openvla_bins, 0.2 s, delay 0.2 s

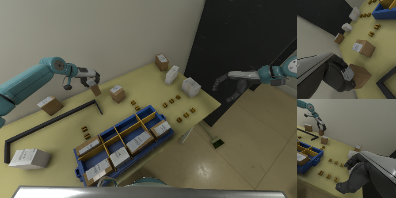R 318 -24 520, -33 72 62, -49 -69 54, 56, tips 15 12 124, 21 82 126, 4 82 125. L -321 -89 690, -17 44 88, -78 49 -39, 34, tips 15 -20 124, 21 -70 125, 4 -70 125. Base. Head 1 52. Camera 611, 0 -62 -79

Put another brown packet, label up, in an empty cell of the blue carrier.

128 128 128 128 128 128 149 128 128 128 128 128 128 128 128 128 142 146 107 126 155 158 52 128 128 128 128 128 128 128 128 128 128 128 128 128 128
